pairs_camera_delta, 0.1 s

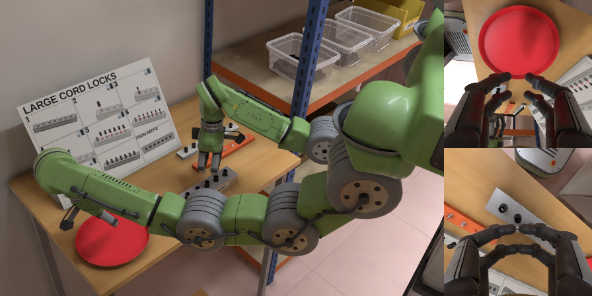R -33 58 1292, -4 77 64, -15 63 -76, 5, tips 18 -10 130, 18 10 130, -18 6 130, -18 -7 130. L -275 157 1108, 20 45 87, -85 -36 38, 21, tips 18 19 146, 18 -19 146, -18 -18 146, -18 19 147. Base. Camera 943, 4 -77 -64

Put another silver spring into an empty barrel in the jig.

R: position x=+0 y=+4 z=+3 grip=-5 thumb thumb_x=+0 thumb_y=+3 thumb_z=-1 index index_x=+0 index_y=-3 index_z=-1 middle middle_x=+0 middle_y=-2 middle_z=-1 ring ring_x=+0 ring_y=+2 ring_z=-1 | L: position x=+0 y=+0 z=+0 grip=+1 thumb thumb_x=+0 thumb_y=+1 thumb_z=+0 index index_x=+0 index_y=+0 index_z=+0 middle middle_x=+0 middle_y=+0 middle_z=+0 ring ring_x=+0 ring_y=+0 ring_z=+0 | base forward=+0 left=+0 turn_left=+0.0
